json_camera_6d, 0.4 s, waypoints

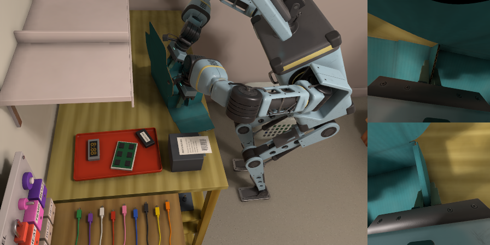R -81 -253 1442, -53 67 51, -35 -73 59, 10. L -24 -77 1302, -33 69 64, -34 -72 60, 3. Base. Camera 936, 9 -66 -74
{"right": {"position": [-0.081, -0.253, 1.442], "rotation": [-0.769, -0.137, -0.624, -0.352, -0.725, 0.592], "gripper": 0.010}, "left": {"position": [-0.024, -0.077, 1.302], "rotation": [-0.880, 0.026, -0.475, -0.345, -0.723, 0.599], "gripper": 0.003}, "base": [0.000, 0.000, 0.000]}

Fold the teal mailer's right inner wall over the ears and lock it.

{"right": {"position": [-0.085, -0.247, 1.448], "rotation": [-0.755, -0.145, -0.640, -0.359, -0.725, 0.587], "gripper": 0.005}, "left": {"position": [-0.024, -0.070, 1.310], "rotation": [-0.888, 0.032, -0.458, -0.336, -0.724, 0.602], "gripper": 0.031}, "base": [0.000, 0.000, 0.000]}
